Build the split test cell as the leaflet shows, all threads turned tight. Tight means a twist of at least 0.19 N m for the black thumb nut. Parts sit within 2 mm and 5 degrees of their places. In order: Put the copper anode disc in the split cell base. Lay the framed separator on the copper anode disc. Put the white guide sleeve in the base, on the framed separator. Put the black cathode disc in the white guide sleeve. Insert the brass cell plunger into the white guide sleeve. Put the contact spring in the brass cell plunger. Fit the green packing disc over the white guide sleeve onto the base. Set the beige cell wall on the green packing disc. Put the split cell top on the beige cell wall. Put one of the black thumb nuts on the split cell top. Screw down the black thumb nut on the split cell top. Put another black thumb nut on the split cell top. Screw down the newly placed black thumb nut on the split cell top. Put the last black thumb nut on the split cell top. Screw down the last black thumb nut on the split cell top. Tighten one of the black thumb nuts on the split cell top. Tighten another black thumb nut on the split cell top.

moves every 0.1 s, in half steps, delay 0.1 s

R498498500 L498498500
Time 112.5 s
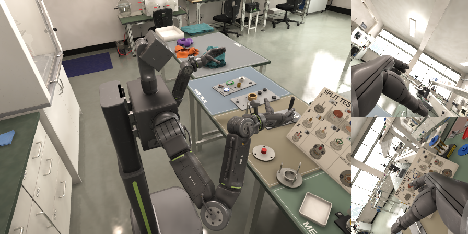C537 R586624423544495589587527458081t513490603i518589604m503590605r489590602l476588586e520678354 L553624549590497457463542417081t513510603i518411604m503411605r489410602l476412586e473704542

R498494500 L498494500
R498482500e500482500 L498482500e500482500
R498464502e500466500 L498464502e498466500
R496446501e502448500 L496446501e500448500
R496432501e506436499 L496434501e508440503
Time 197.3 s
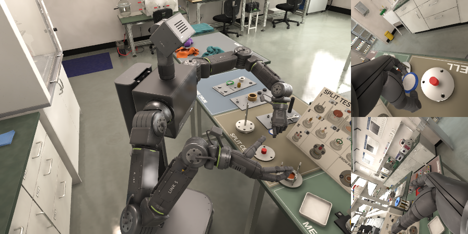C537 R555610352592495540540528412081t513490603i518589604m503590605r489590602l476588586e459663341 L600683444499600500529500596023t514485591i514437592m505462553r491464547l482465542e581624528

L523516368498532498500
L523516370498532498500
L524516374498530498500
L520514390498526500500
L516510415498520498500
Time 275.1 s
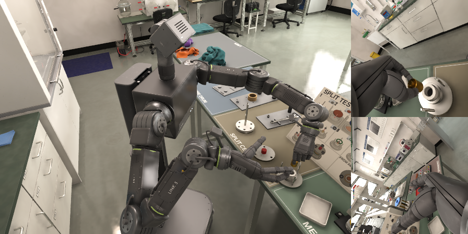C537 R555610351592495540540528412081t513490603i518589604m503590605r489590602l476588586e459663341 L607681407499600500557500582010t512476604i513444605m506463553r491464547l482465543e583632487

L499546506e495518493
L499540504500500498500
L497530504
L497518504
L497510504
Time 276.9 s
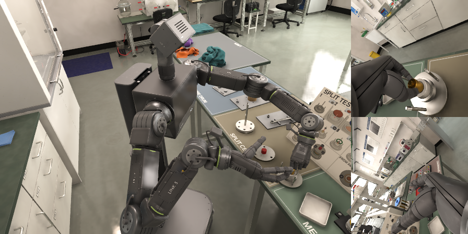C537 R555610351592495540540528412081t513490603i518589604m503590605r489590602l476588586e459663341 L607693407500600500557500582010t512476604i513444605m506463553r491464547l482465543e582637486

L497510504
L499510504
L500510502
L500510502
L498508502
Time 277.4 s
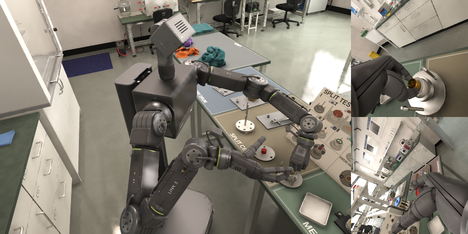C537 R555610351592495540540528412081t513490603i518589604m503590605r489590602l476588586e459663341 L607696407500600499557500582010t512476604i513444605m506463553r491464547l482465543e582639485

hold
L497502504
hold
Lt502488497
hold
L500498502
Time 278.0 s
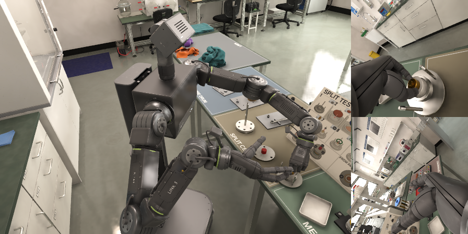C537 R555610351592495540540527412081t513490603i518589604m503590605r489590602l476588586e459663341 L607697407500600499557500582010t512476604i513444605m506463553r491464547l482465543e582639485

hold
hold
L497498504
hold
hold
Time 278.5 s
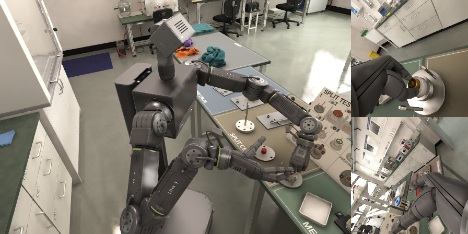C537 R555610351592495540540528412081t513490603i518589604m503590605r489590602l476588586e459663341 L607697407500600500557500582010t513476604i513444605m506463553r491464547l482465543e582639485

hold
Lt500494499i501506499
Lt499500500i500501500
Lt500501500i500499500
Lt500501500i500498500
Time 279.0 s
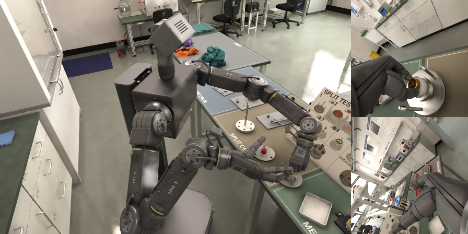C537 R555610351592495540540527412081t513490603i518589604m503590605r489590602l476588586e459663341 L607697407500600499557500582012t512477605i513443605m506463553r491464547l482465543e582639485

Lt500502500i500498500
Lt500502500i500497500
Lt500503500i500497500
Lt500503500i500498500m500501503r500502502l500500502
Lt500503500m500500505r500501503l500501503
Lm500500505r500501506l500501505
Lm500500505r500501505
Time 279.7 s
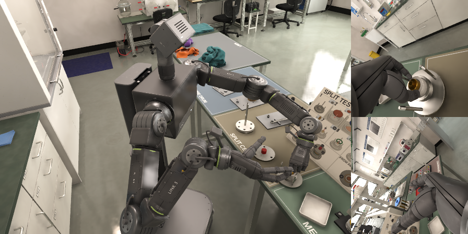C537 R555610351592495540540528412081t513490603i518589604m503590605r489590602l476588586e459663341 L607697407500600499557500582018t512482605i513439605m506463557r492465550l482466545e582639485

Lm500500504r500501504
Lm500500503r500500502l500500501
Ll500500501
L500494502m500500501r500500501
L500486502
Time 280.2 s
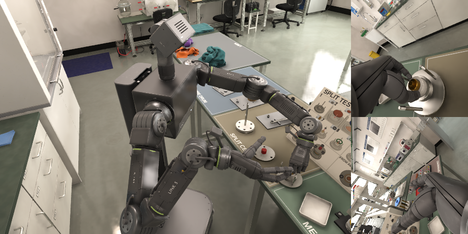C537 R555610351592495540540528412081t513490603i518589604m503590605r489590602l476588586e459663341 L607696407500600500557500582019t512482605i513439605m506463562r492466555l481466549e582639485

L498468502l501500501
L497446504l501501501
L497434504
L497438504
L497456504
